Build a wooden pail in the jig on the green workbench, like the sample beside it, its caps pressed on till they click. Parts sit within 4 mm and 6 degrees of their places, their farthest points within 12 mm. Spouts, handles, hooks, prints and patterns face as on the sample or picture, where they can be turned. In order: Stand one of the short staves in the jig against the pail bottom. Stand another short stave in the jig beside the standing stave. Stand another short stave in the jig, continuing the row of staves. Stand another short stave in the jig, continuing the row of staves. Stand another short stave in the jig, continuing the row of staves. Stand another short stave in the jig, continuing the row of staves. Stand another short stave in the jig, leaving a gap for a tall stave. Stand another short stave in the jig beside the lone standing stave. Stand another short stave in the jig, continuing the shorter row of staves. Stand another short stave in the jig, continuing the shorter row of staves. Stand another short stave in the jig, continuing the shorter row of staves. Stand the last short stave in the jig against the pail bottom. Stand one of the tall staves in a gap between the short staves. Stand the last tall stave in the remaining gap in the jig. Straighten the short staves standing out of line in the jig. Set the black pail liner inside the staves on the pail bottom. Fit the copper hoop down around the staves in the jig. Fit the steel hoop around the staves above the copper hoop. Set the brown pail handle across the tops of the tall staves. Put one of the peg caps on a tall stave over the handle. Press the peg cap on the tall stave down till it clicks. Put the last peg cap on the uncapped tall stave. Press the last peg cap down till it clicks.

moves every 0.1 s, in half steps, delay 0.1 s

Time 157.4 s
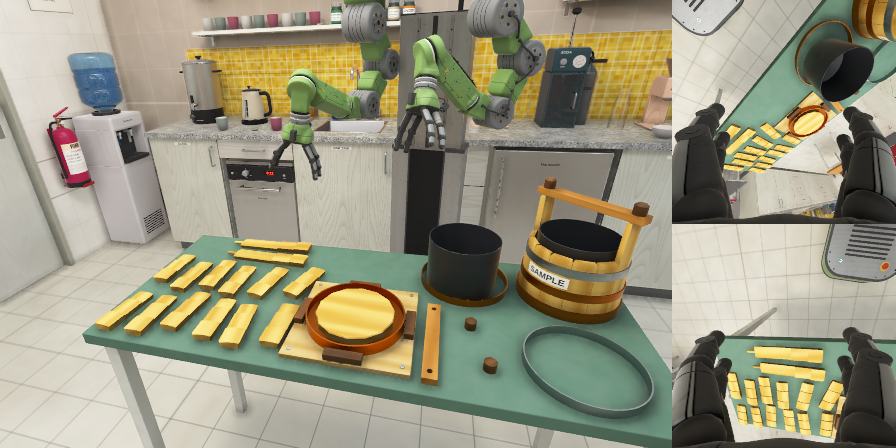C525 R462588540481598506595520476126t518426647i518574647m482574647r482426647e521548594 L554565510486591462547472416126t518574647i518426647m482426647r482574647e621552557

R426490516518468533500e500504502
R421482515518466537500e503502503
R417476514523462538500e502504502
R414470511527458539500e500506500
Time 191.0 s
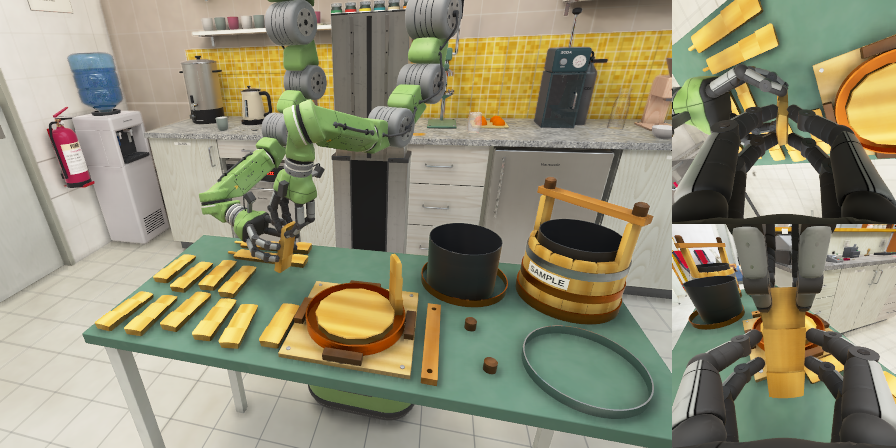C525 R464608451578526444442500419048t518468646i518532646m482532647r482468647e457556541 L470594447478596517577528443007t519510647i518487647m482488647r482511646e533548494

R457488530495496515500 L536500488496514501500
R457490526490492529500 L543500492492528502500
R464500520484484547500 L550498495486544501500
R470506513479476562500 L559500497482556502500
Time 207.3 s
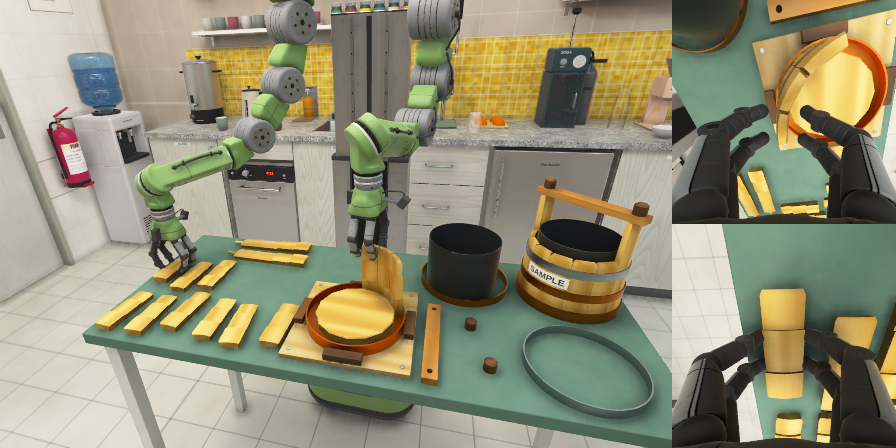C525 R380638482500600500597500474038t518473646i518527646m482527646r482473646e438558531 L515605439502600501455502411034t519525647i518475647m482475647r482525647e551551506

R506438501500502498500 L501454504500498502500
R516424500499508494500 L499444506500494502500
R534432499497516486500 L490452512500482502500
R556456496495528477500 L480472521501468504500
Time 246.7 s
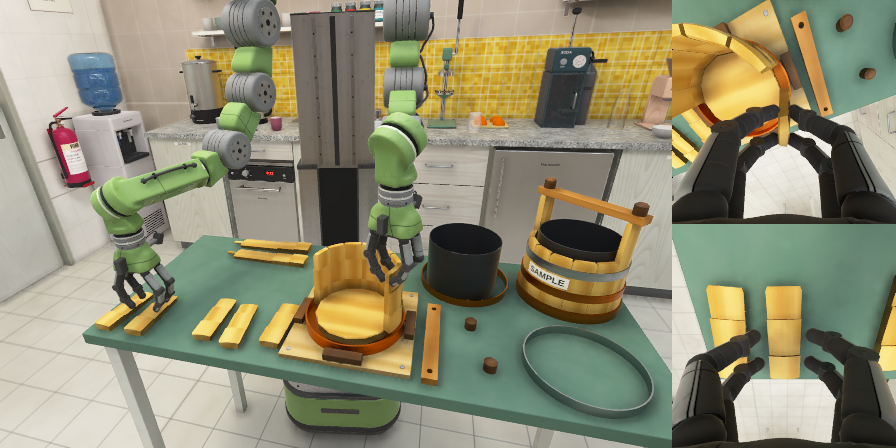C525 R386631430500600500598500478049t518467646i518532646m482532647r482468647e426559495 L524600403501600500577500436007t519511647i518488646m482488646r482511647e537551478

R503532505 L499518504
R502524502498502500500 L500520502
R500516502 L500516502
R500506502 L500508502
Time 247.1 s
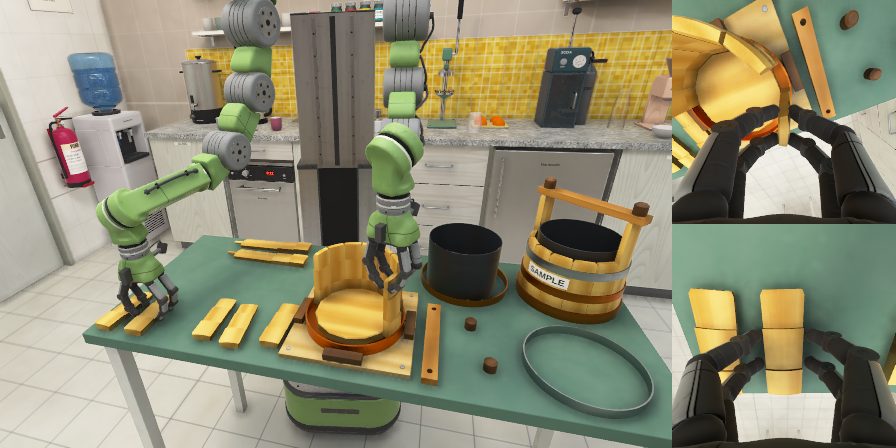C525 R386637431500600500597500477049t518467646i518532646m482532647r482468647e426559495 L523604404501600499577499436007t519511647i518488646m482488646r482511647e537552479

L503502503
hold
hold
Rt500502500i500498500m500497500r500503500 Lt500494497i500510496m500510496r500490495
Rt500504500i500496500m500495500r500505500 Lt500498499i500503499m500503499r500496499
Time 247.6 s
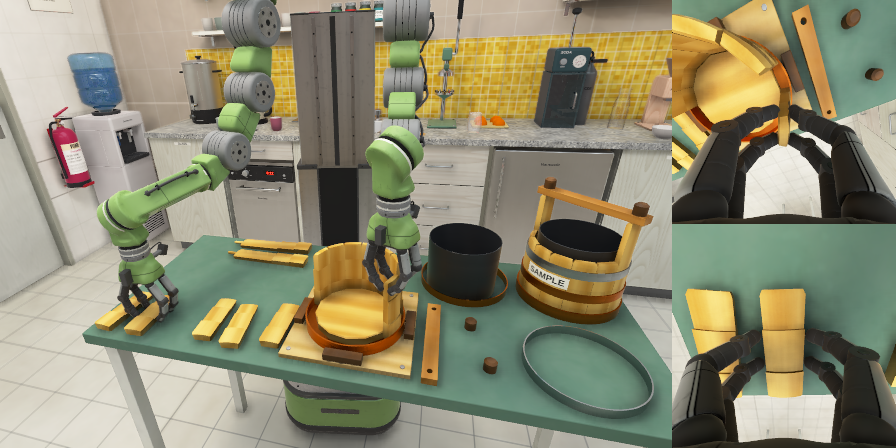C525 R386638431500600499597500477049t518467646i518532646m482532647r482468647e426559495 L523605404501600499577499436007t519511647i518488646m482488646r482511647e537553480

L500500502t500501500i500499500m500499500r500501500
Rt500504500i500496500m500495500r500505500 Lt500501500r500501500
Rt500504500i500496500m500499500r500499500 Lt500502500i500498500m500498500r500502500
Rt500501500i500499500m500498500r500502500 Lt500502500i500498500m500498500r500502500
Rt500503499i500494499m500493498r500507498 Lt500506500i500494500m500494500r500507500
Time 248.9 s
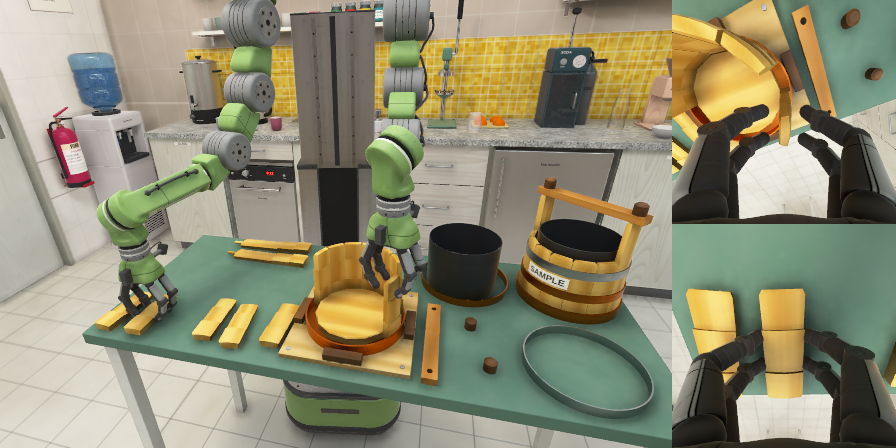C525 R386637431500600500597500477039t518472646i518527646m482527646r482472646e426559495 L523604404501600499577499436033t519525647i518475647m482475647r482525647e537553480

R507438505502502498500 L494446510500508502500
R513428505503504495500 L485450516500520502500
R530440508505512487500 L470466529499538504500
R549460510509520477500 L456482541497556507500
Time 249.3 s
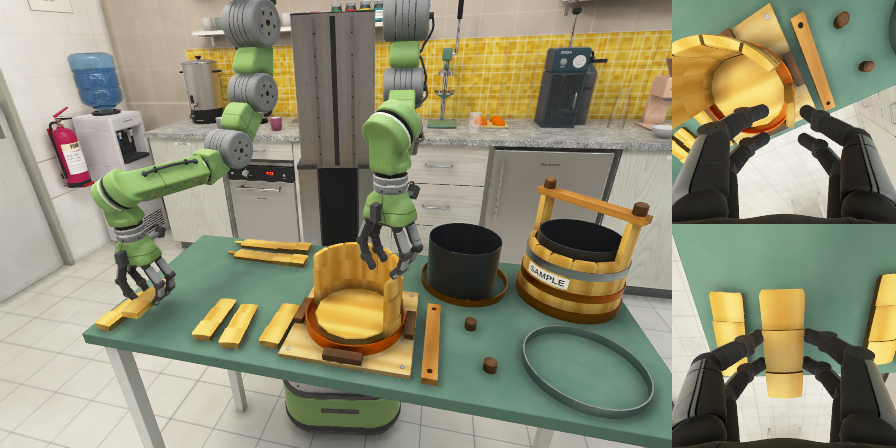C525 R388625431502600500597498475039t518472646i518527646m482527646r482472646e427559497 L521594406500600499570499429033t519525647i518475647m482475647r482525647e536550480

R570474513515528466500 L445492549495570507500
R589480515521534456500 L436492555495578507500
R602480518527540453500 L435492557493580508500
R609480521532542450500 L433492560492582508500
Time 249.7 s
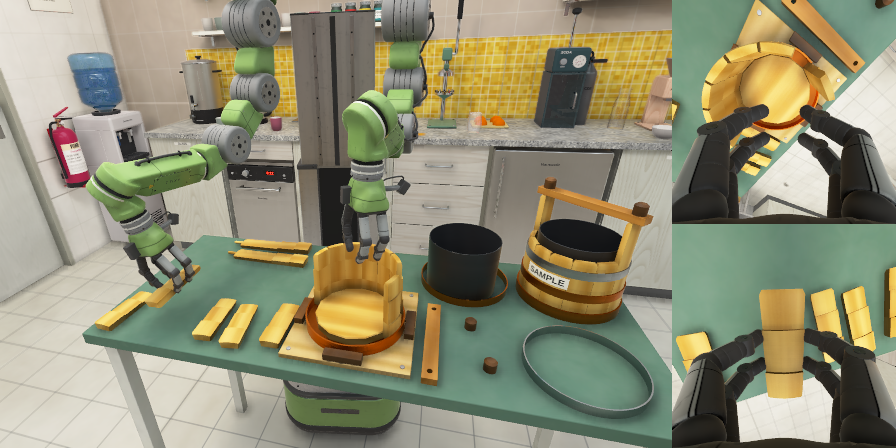C525 R404619434528596508586479453039t518472646i518527646m482527646r482472646e427555495 L508592416494600497526499404033t519525647i518475647m482475647r482525647e535551487

R613480522538542449500 L435490559490582508500
R615480520540538450500 L435490559490582508500
R615480522545536451500 L435492557489582506500
R615482522549534452500 L435492557487580507500
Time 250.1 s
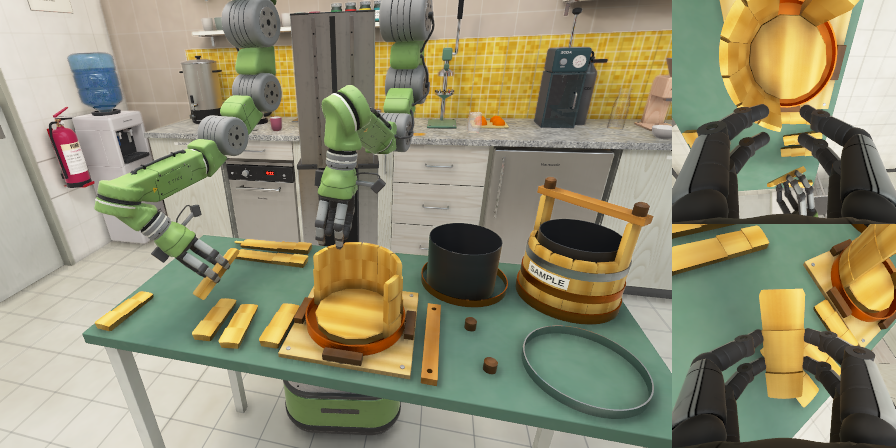C525 R428615438562576518559470425039t518472646i518527646m482527646r482472646e426549492 L494590428487599495468491406033t519525647i518475647m482475647r482525647e534552496

R613482522551530454500 L435490557485580507500
R611482521550524456500e504484472 L435492557483580506500
R600482519547520461500e507498478 L438492555483576506500
R582486517540514469500e511512483 L445492549483566506500e501498512
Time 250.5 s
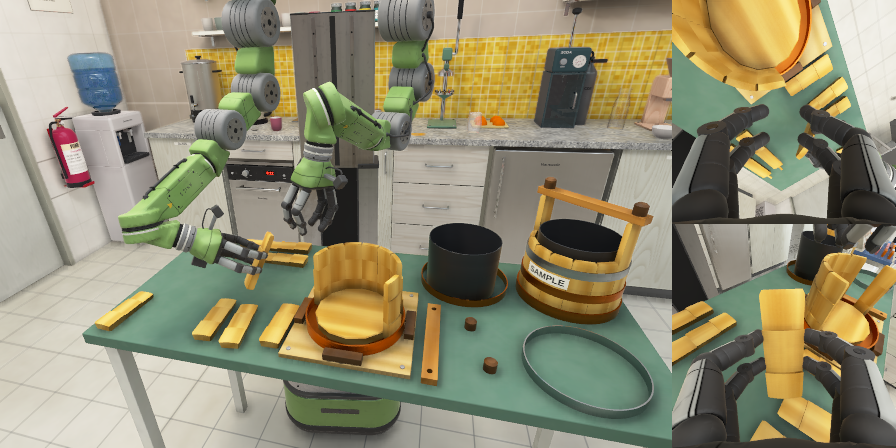C525 R452611442585545526535486408039t518472646i518527646m482527646r482472646e427544488 L479588440480598493422480441033t519525647i518475647m482475647r482525647e533552503

R560490513530510477500e510514490 L459494538487550505500e501496516
R541494509521506485500 L473496528491534504500e500498510
R521494504e503508497 L489498515497518503500e501498504
R509498502503502497500e502510502
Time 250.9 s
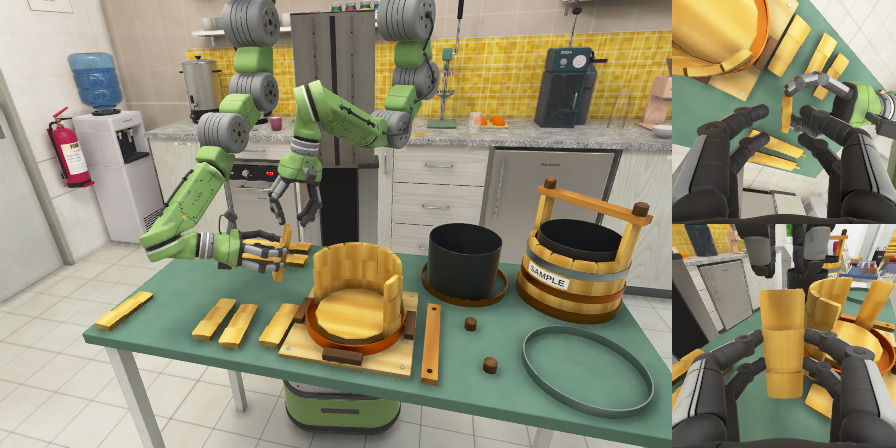C525 R463608444592527527528500404039t518472646i518527646m482527646r482472646e429546485 L471587447475597492407474472033t519525647i518475647m482475647r482525647e534552507

L502498502500500500500
L502498502
hold
L502502502t500497500i500503500m500503500r500496500
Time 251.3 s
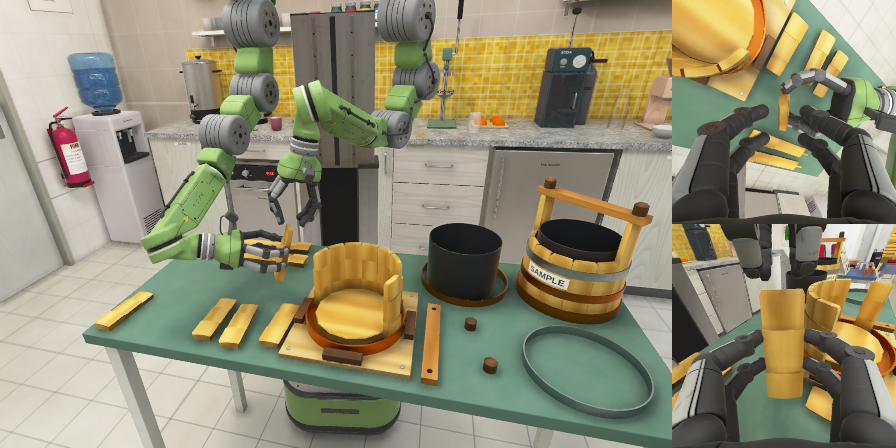C525 R463608444593526527528501404039t518472646i518527646m482527646r482472646e429547486 L471587447475597493407474473033t519525647i518475647m482475647r482525647e534552507

L498520500t500495500i500505500m500505500r500494500
L494538499500498502500t500495500i500505500m500505500
L494536499t500495500i500505500m500505500r500494500
L496522499t500495500i500505500m500505500r500494500
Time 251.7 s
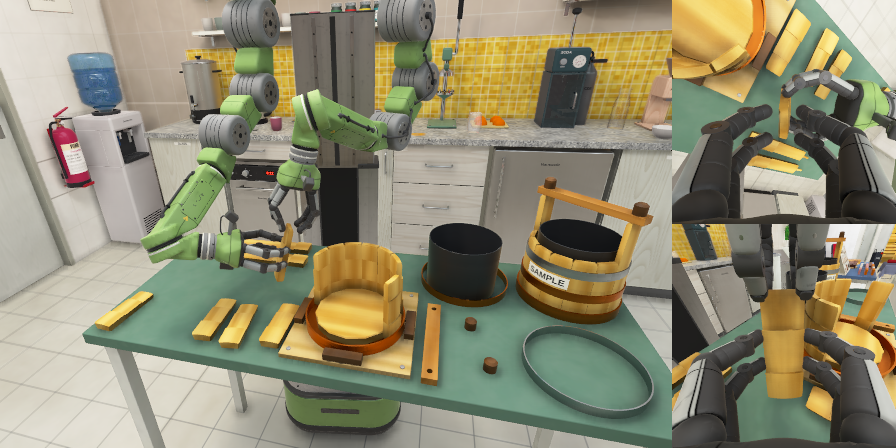C525 R463608444593526527528501404039t518472646i518527646m482527646r482472646e429547486 L470593446475596493408474472024t519520647i518480647m482479647r482520647e534553507

L498510500t500495500i500505500m500505500r500494500
Lt500495500i500505500m500505500r500494500
Lt500495500i500505500m500505500r500494500
Lt500495500i500505500m500505500r500494500
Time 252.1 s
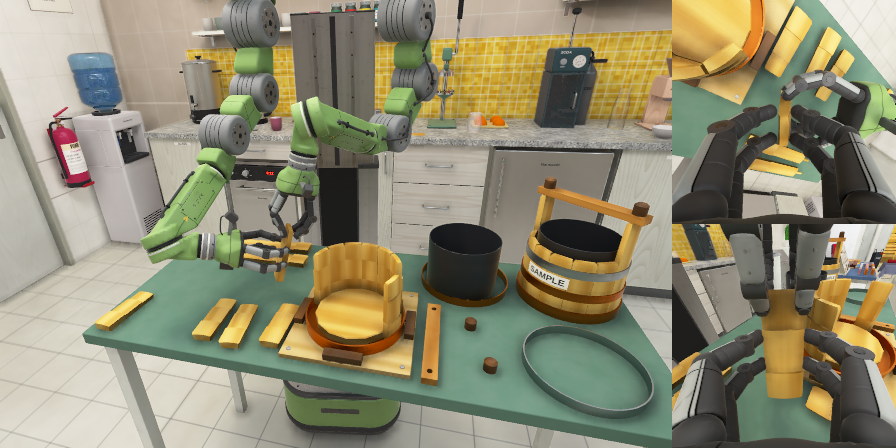C525 R463608444593526527528500404039t518472646i518527646m482527646r482472646e429547486 L469595446474596493408474472013t519514647i518485647m482485647r482514647e534554507

Lt500495500i500505500m500506500r500493500
Lt500498499i500503499m500504499r500496498
Lt499495497i500508496m500509496r500491495
Lt499492496i500513494m500514494r500487493
Lt500490496i500514494m500514494r500485493
Lt500491496m500513494
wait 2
Rt500504499i500494499m500494499r500507499
Rt500499500i500499500m500499500r500501500
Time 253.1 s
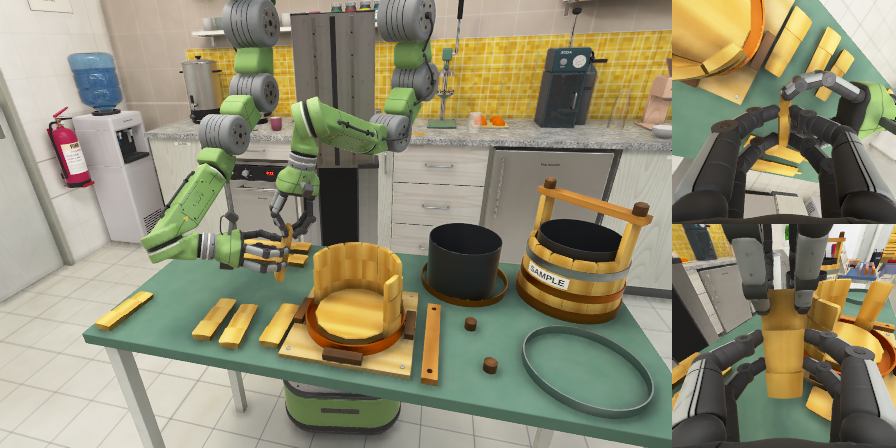C525 R463608444593526527528501404039t518472646i518527646m482527646r482472646e429547486 L469595446474596493408473472007t519511646i518488646m482488647r482511647e534554507

Ri500501500m500501500r500499500
Rt500498500i500502500m500502500r500498500
Rt500498500i500502500m500502500r500498500
Rt500497500i500502500m500502500r500498500
Rt500498500i500502500
Ri500502500m500502500r500498500
R492494500i500502500m500502500 L511498504
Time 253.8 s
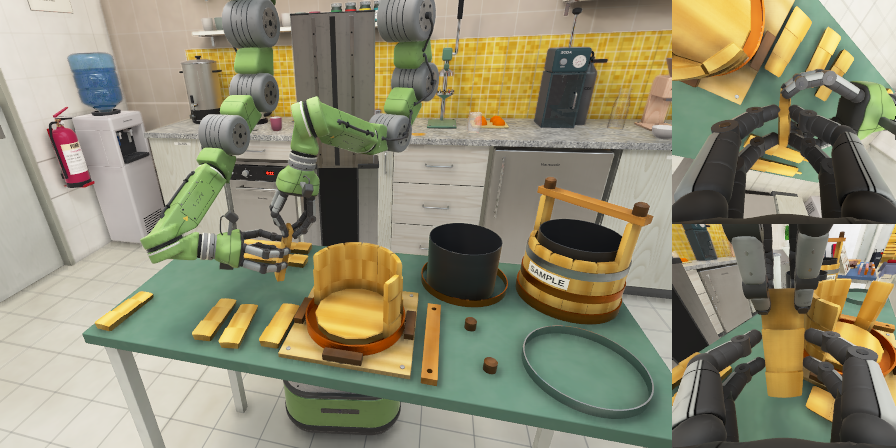C525 R463608444593526527528501404046t518468646i518531646m482530646r482469647e429547486 L469595446474596493408473472007t519511646i518488646m482488646r482511647e534554507

R472490494 L524498507
R452488486495498503500 L524498497502494500500
R436490481486496511500t500499500m500501500 L507500476506484499500
R427496477474492522500 L484500446508472498500
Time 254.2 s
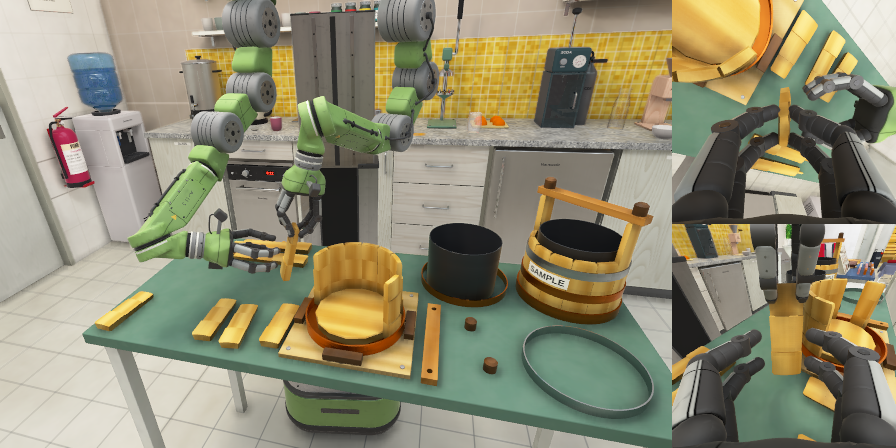C525 R456607442592528527529498404048t518468646i518532646m482532646r482468647e426545483 L473595445475596493409474469007t519511646i518488646m482488646r482511647e535555508

R425504474460486531500 L468500419511460495500
R422512472452480541500 L463496396513448495500
R416514473449476546500 L472494381513440495500
R407514478449472548500 L490494373513438495500
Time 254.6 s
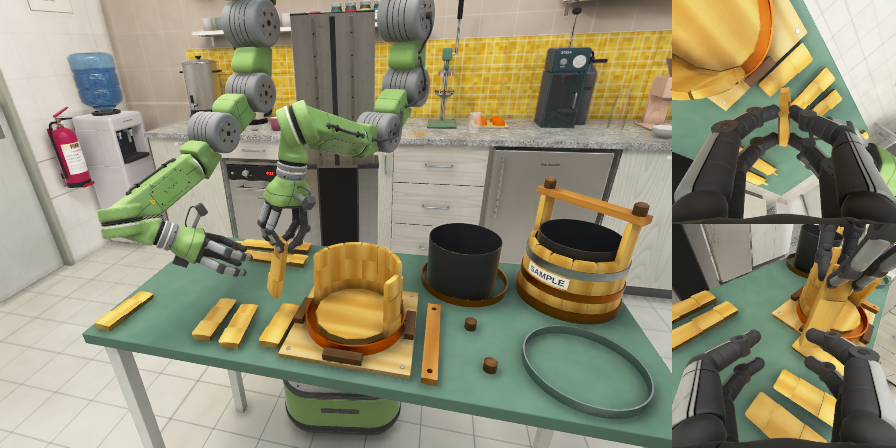C525 R439609436579557524542480411049t518467646i518532646m482532646r482468647e424545485 L466595427480598495422481440007t519511646i518488646m482488646r482511647e525551494

R398514484454470549500 L510494371513436493500
R392514491461468545500 L536494373511436494500
R387512496466468542500 L556496381509434494500
R382512504472470539500e486506509 L575496395508434492500
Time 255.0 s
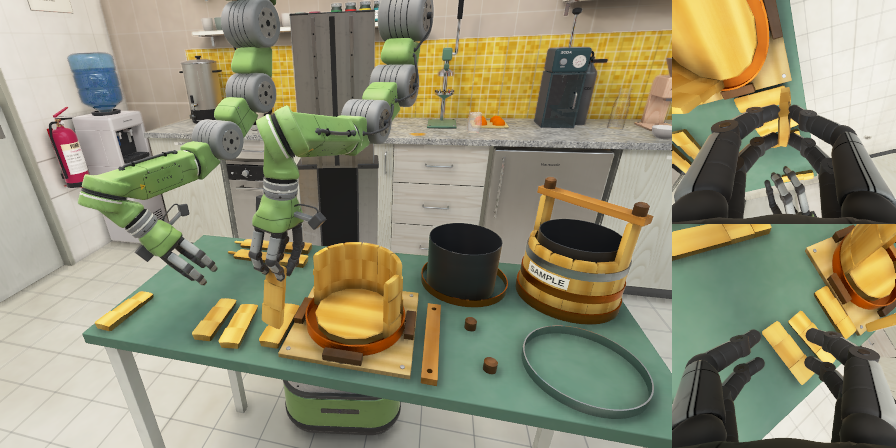C525 R416614432551585515568472432049t518467646i518532646m482532646r482468647e424551489 L470594400487599497456492410007t519511646i518488646m482488646r482511647e516540472

R381512508476472538500 L593496410507436492500
R381512510480472537500 L605498438507436492500
R383512509482472537500 L614502471506436490500
R389510508483474536500 L615502501504440491500
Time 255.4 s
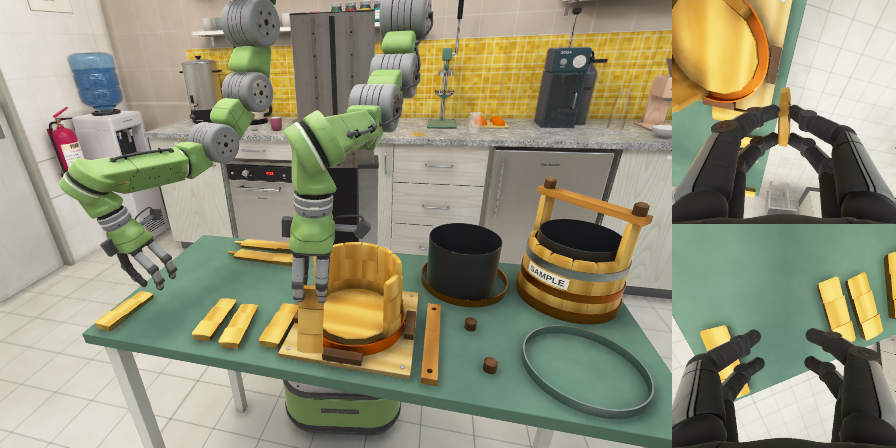C525 R389617433524597507586482452049t518467646i518532646m482532646r482468647e421553491 L489595383493600499502500400007t519511646i518488646m482488646r482511647e520530457

R402510509487476534500 L610504525502444491500
R424518509490480527500 L593508541503456493500
R452532504494486518500 L568510548503470493500
R474544504496494511500 L543512548501482496500
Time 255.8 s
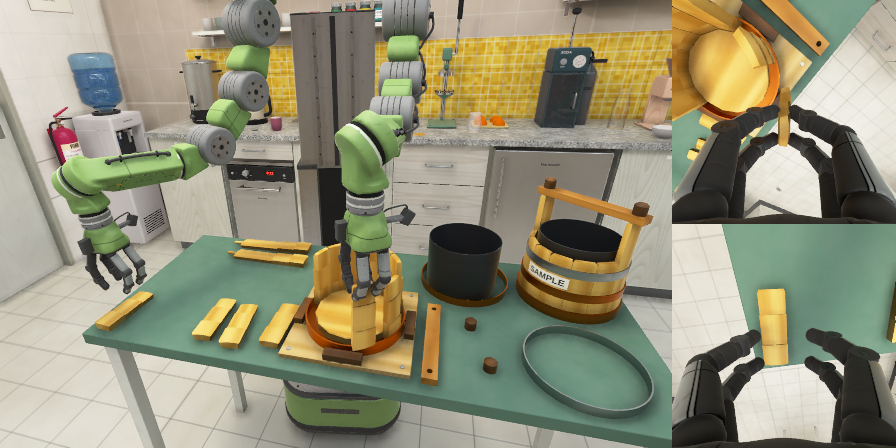C525 R370620434503600501594497467049t518467646i518532646m482532646r482468647e418555493 L510596388498600500537500407007t519511646i518488646m482488646r482511647e529537462

R492548502 L522516546
R502540502 L512514534
R504520501 L506506519
hold
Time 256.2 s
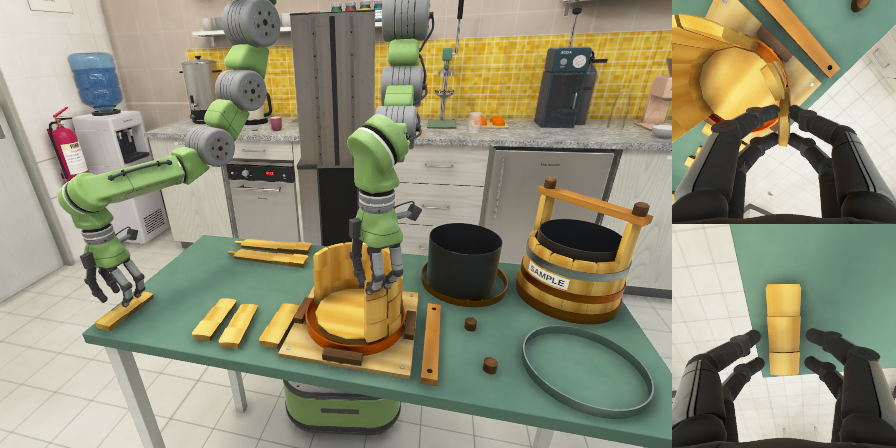C525 R367629434500600500595500469049t518467646i518532646m482532646r482468647e417555493 L515599396500600500542500409007t519511646i518488646m482488646r482511647e533544471

hold
hold
hold
R504510507 L500504508500500498500
R506524511 L501510514497500497500
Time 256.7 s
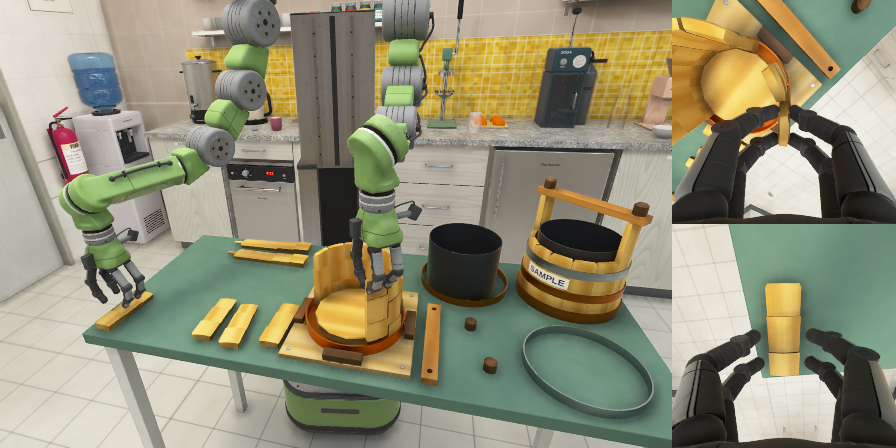C525 R367629434500600500595500469049t518467646i518532646m482532646r482468647e417556493 L515599396500600500542500409007t519511646i518488646m482488646r482511647e533544471

R506532511 L501516512497500497500
R503530505 L501520506
R500524502 L500520502
R502516502 L502518502
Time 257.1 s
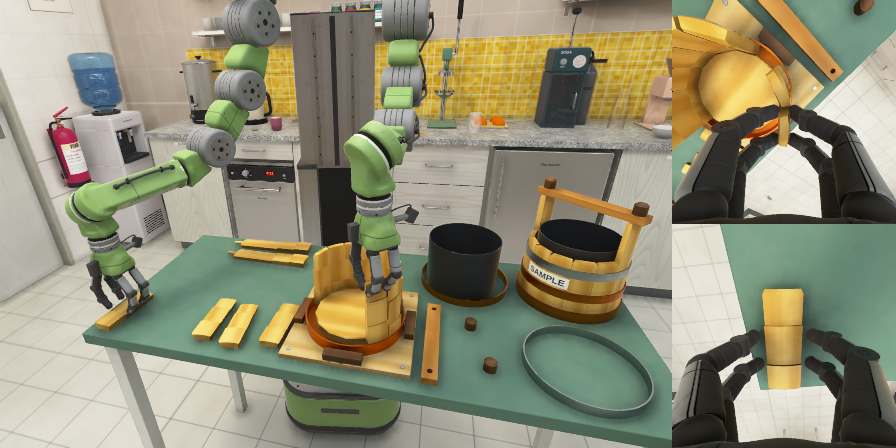C525 R368635435500600500595500469049t518467646i518532646m482532646r482468647e417556493 L515602398502600499542498409007t519511646i518488646m482488646r482511647e533546473

R502506500 L502512502
R503502503
hold
hold
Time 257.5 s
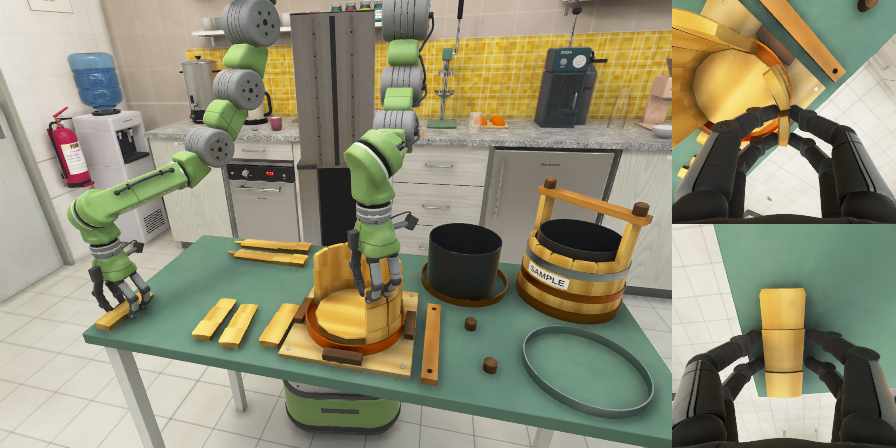C525 R368638435500600500595500469049t518467646i518532646m482532646r482468647e417556493 L515605397502600499542498409007t519511646i518488646m482488646r482511647e533547473

hold
hold
Rt500504500i500495500m500495500r500505500 Lt500496498i500507497m500507497r500493497
Lt500501500i500501500m500501500r500499500
Rt500504500r500505500 Li500499500m500499500r500501500
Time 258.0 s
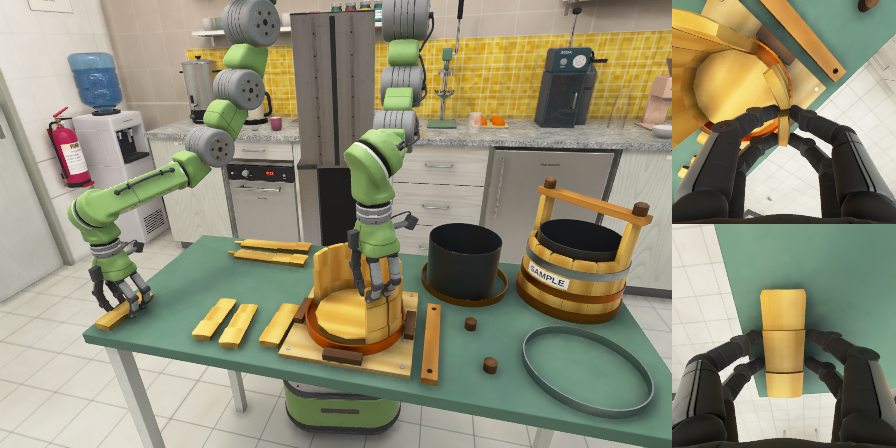C525 R368638436500600500595500469048t518468646i518532646m482532646r482468647e417556493 L515605398502600499542498409007t519511646i518488646m482488646r482511647e533547473

Rt500504500i500496500m500495500r500505500 Lt500501500i500498500m500498500r500502500
Rt500501500i500501500m500500501r500499500 Lt500502500i500498500m500498500r500502500
Rt500503500i500495499m500495499r500505499 Lt500503500i500497500m500497500r500503500
Rt500506498i500489497m500489497r500510497 Lt500508500i500492500m500492500r500509500
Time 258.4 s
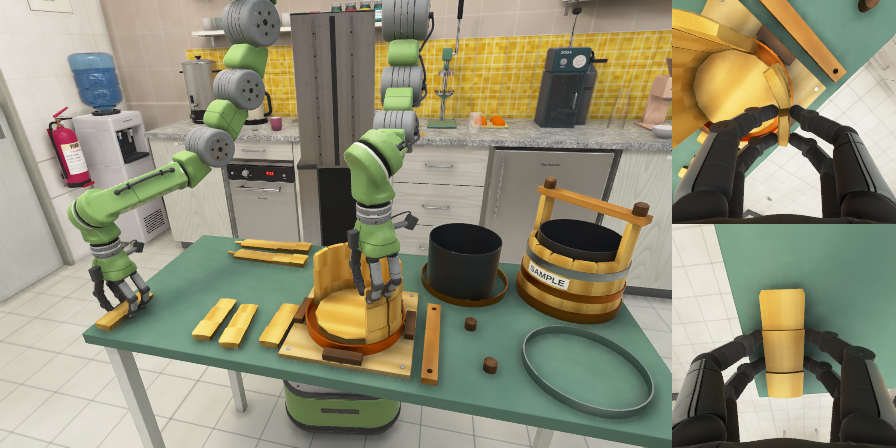C525 R368638436500600500595500469041t518471647i518529647m482529647r482472647e417556493 L515605398502600499542498409011t519513647i518486647m482485647r482513647e533547473

Rt500509498i500485496m500485496r500515496 Lt500511500i500490500m500490500r500512500
hold
hold
Ri500488497m500488497
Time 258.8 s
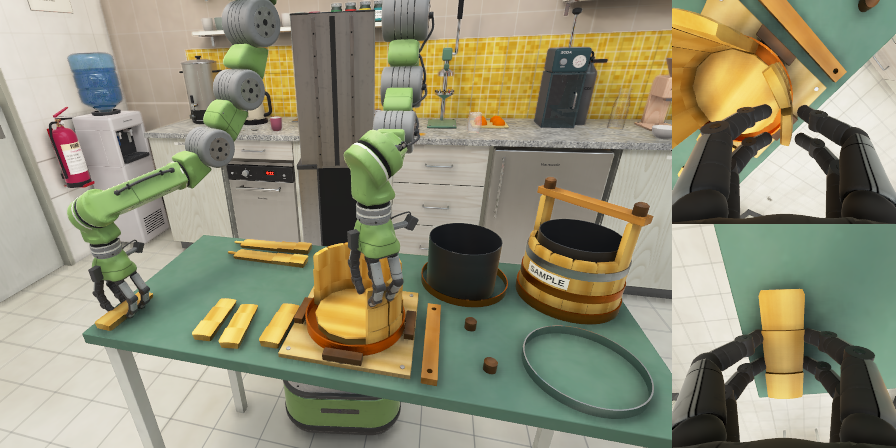C525 R368638436500600500595500469038t518472646i518527646m482527646r482473646e417556493 L515605398502600499542498409030t519523647i518477647m482477647r482523647e533547473

hold
R502486502 L503490503
R502464502 L503476503
R506442501500504500500 L500460502
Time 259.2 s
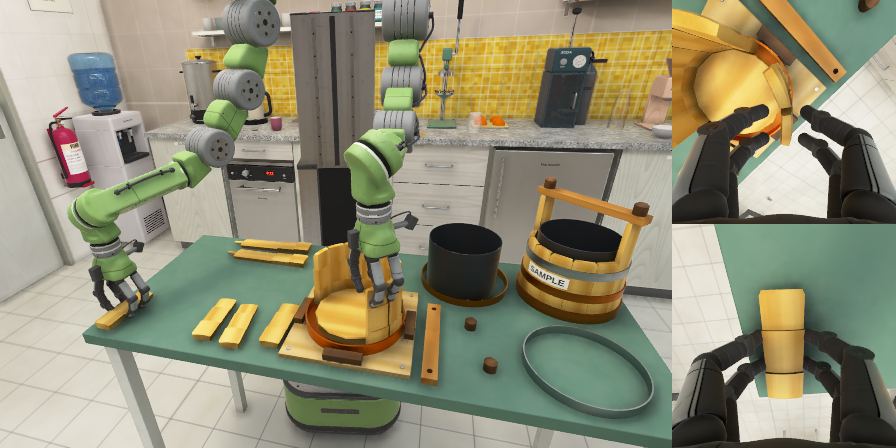C525 R368637435500600500595500469038t518472646i518527646m482527646r482473646e417556493 L515604398502600499542498409034t519525647i518475647m482475647r482525647e533547473

R513426501499506496500 L499448504500498500500
R529432500499512488500 L490450510500492502500
R549452497501520477500 L479466517501486504500
R573472496503532467500 L464482524501478506500
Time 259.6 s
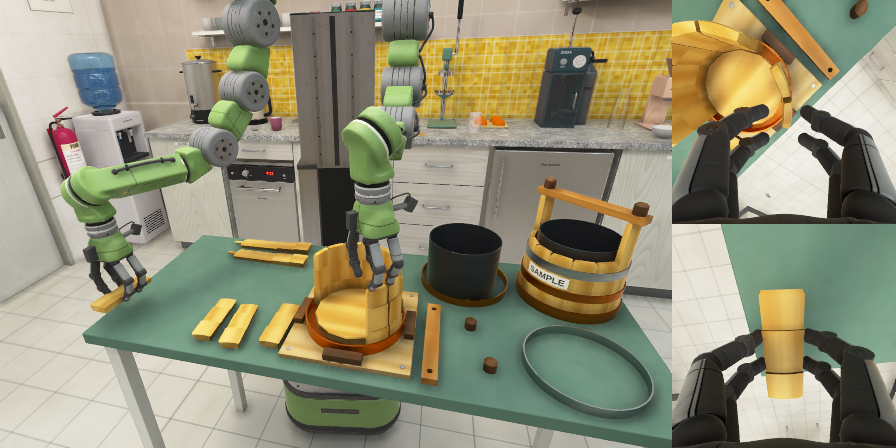C525 R371624435503600499593496464038t518472646i518527646m482527646r482473646e419556495 L513595398501600499544498410034t519525647i518475647m482475647r482525647e532544473

R595480493507542456500 L448488532502468510500
R611480492511548448500 L436490543503460512500
R620480494514550444500 L425490549503454514500
R621480494518550443500e506494499 L419490553505450513500
